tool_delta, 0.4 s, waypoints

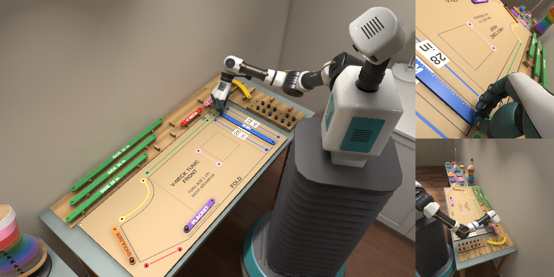R 73 1205 1271, -2 100 -3, -49 -4 -87, 8, tips 15 35 124, 23 58 125, 6 58 126, -10 43 56, -22 41 51. Base. Camera 1248, 0 75 66, 100 0 0

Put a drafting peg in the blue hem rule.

R500500511500500500492t500516494i499494498m500490495r500500500l500500500
